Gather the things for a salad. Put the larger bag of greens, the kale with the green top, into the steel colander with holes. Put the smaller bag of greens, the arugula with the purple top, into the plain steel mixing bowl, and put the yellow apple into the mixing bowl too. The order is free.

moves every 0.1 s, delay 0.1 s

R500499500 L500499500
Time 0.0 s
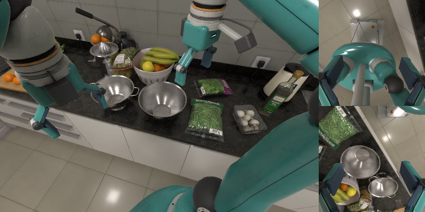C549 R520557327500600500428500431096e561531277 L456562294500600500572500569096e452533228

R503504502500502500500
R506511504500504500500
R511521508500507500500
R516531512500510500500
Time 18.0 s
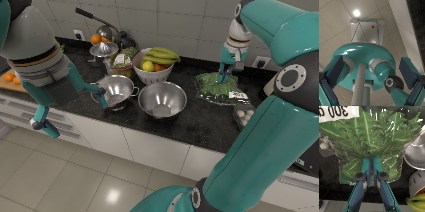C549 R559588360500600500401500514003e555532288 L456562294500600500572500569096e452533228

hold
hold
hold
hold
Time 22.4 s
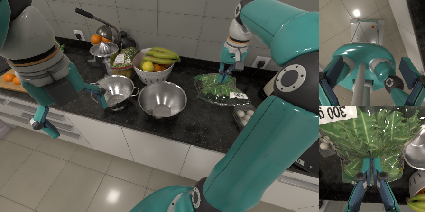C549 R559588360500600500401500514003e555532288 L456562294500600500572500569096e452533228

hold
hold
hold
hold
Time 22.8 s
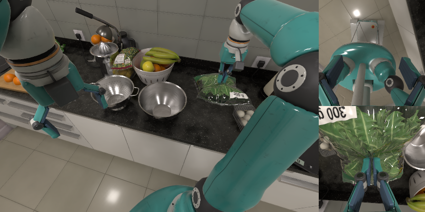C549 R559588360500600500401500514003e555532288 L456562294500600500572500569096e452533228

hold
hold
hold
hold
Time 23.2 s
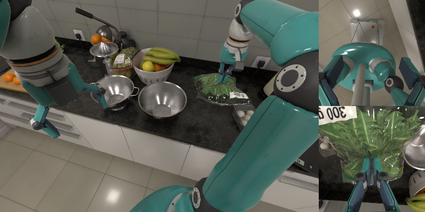C549 R559588360500600500401500514003e555532288 L456562294500600500572500569096e452533228

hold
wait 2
R493498501501499501500
R483498504502498501500
R471498506503498501500
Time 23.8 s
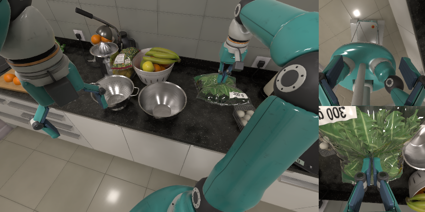C549 R556589361499600501401499513003e554532288 L456562294500600500572500569096e451533228

R462499508504497502500
R455499510505496503500
R451499511505496503500
R450499512505496503500
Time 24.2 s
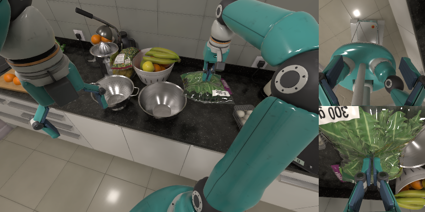C549 R542589364497600506400497508003e553532289 L456562294500600500572500569096e452533228

R449499512505496503500
R449499511505495503500
R450499511505495504500
R450498512505496504500
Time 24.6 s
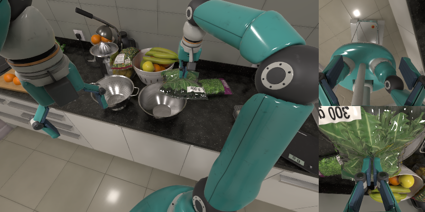C549 R519589369493599512400493501003e549533295 L456562294500600500572500569096e452533228

R450498512505496503500
R449499512506496503500
R449499511506495503500
R450498511505495503500
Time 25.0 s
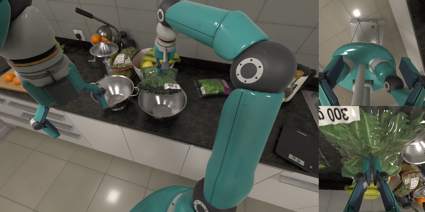C549 R496590374488597519401489495003e541535302 L456562294500600500572500569096e452533228

R450499511505496504500
R449499512505496504500
R450498511505496503500
R450498511506495503500
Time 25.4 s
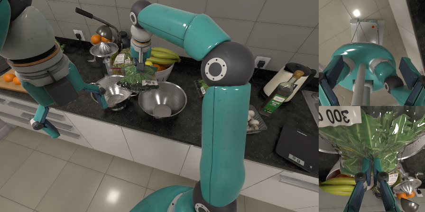C549 R474590379483595525402486487003e529539309 L456562294500600500572500569096e452533228

R450499511506495503500
R450501511505496503500
R452505511504496503500
R459518509502496501500
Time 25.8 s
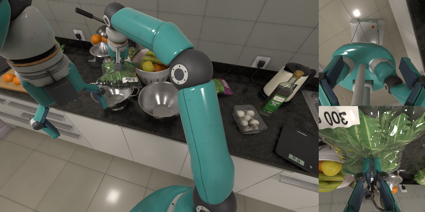C549 R451591384478593530404483479003e513547315 L456562294500600500572500569096e452533228

R470531507499497498500
R484542505495499496500
R495547502493500495500
R500549500492500494500
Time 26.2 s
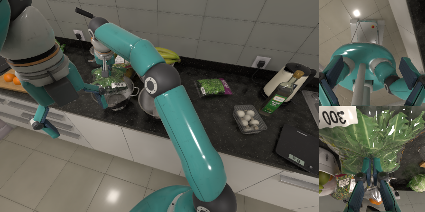C549 R437605388479594527404486476003e499559320 L456562294500600500572500569096e452533228

R502547500492500494500
R501542500494500495500
R501536500495500496500
R501531500496500497500
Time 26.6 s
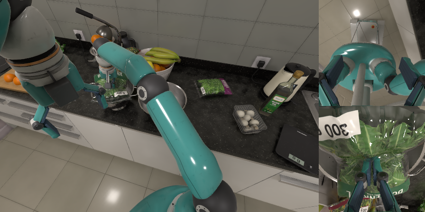C549 R437626388487598516403491477002e493571326 L456562294500600500572500569096e452533228

R501527500497500498500
R500522499
R500518499499500499540
R501510499499500499540
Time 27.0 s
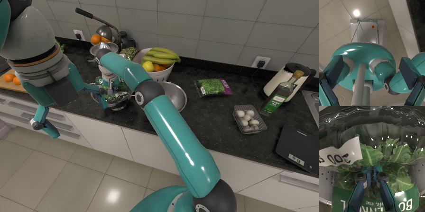C549 R437638388490599512403493477002e491578328 L456562294500600500572500569096e452533228

R501504499499500499540
R500501499500500500540
R500501499500500500540
R501500499500500500539
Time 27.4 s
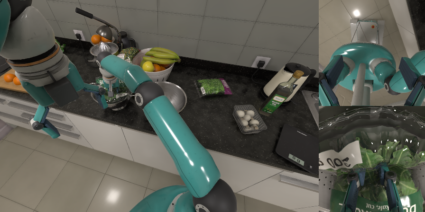C549 R437640388491599511403494477029e490580328 L456562294500600500572500569096e452533228

hold
hold
R500500499
R500499499500500500497
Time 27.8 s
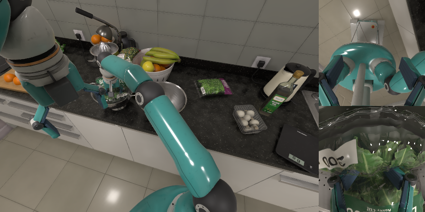C549 R437640388491599511403494477061e491579328 L456562294500600500572500569096e452533228

R500499499
R500499499500500500496
hold
hold
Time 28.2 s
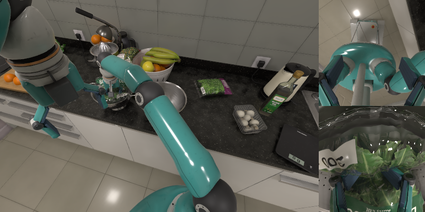C549 R437640388491599511403494477057e491580328 L456562294500600500572500569096e452533228

hold
R500498499500500500513
R500493499
R500486499501500501525
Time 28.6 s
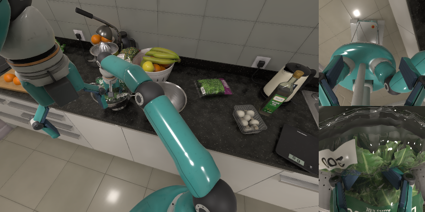C549 R437640388491599511403494477058e490579328 L456562294500600500572500569096e452533228

R500481499502500502500
R501477499502500502518
R501474500503500502500
R501473500503500502500
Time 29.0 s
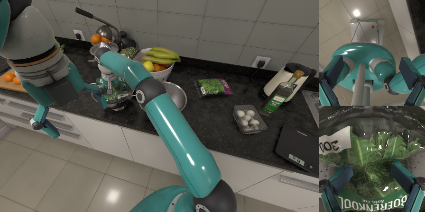C549 R437633388489598514403492477087e492575327 L456562294500600500572500569096e452533228

R500478499503500502500
R500485500
R500492500501500501500
hold
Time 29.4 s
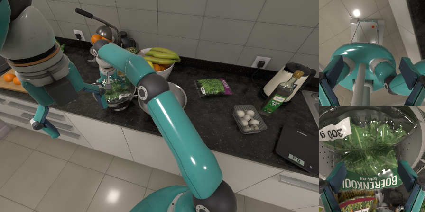C549 R437625388487598518403491477091e494570325 L456562294500600500572500569096e452533228

hold
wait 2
R501498500
R501497500
hold
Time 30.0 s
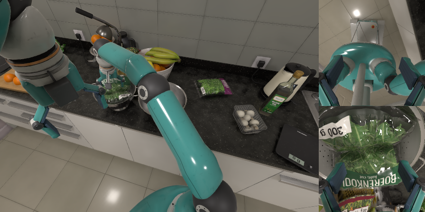C549 R437624388486597518403490477091e494570325 L456562294500600500572500569096e452533228

hold
hold
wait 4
R500490500501500501500
R501480500502500501500
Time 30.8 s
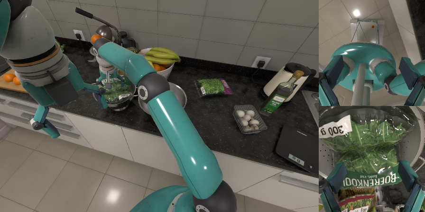C549 R437624388486597518403490477091e494570325 L456562294500600500572500569096e452533228

R506470500504500502500
R514466502505500503500
R529469506504500502500
R542479508502501500500
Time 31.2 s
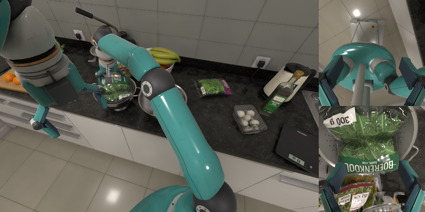C549 R440613389483596523404488476091e499563323 L456562294500600500572500569096e452533228

R548491509501501499500
R550501510500501498500
R551505510500501497500
R551506510500501497500
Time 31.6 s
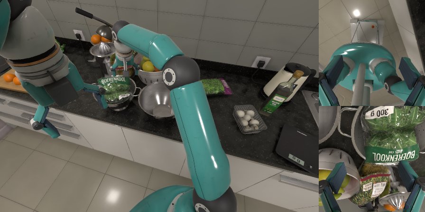C549 R460608393484595525403490477091e513553322 L456562294500600500572500569096e452533228

R551506509500501497500
R551506509500501497500
R551505509500500497500
R551505509499500497503
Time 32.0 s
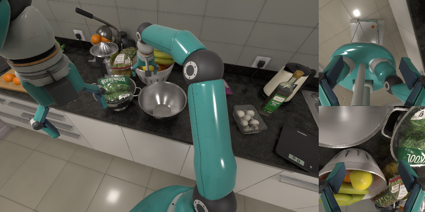C549 R482612398488596526403494478091e526549321 L456562294500600500572500569096e452533228

R551505510499501497500
R551506510500501496500
R551506510500501496500
R551505510500501497500
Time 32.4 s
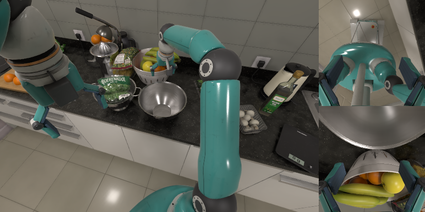C549 R505615402493597525402498479094e535549321 L456562294500600500572500569096e452533228

R551506510500501497500
R551506509500501497500
R550506509499501497500
R550506510500501497500
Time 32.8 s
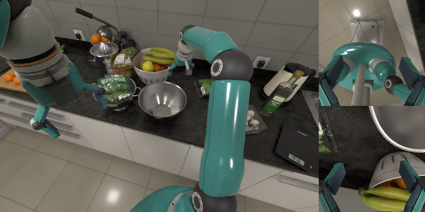C549 R530618407498597525402503480094e544552323 L456562294500600500572500569096e452533228

R551507510500501497500
R551507510500501497500
R550510509500501497500
R548514509500501497500
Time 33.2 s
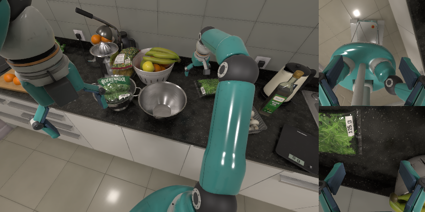C549 R553622412502597524402506481094e551558327 L456562294500600500572500569096e452533228

R546519509500501497500
R544523509501501497500
R538524507
R530522505
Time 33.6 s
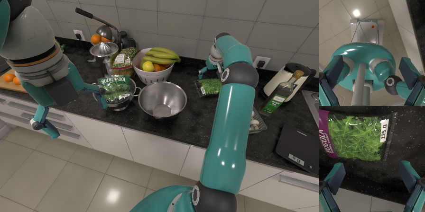C549 R570630416505597524402510483094e556565331 L456562294500600500572500569096e452533228

R521517504500500498500
R514511503
R507505502
R502500500501501500500
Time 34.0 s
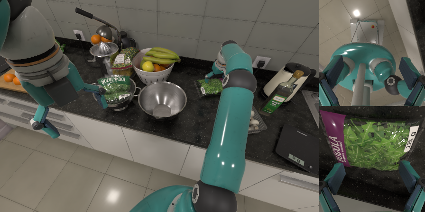C549 R581638418507597524402512483094e560573334 L456562294500600500572500569096e452533228

hold
hold
R501503504501502500500
R503509509503504500500
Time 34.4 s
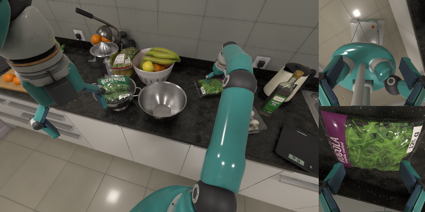C549 R581638418507597525402512483094e560573334 L456562294500600500572500569096e452533228

R504515513504506501500
R504519515505507501500
R503522511504505500500
R502522506502503500500
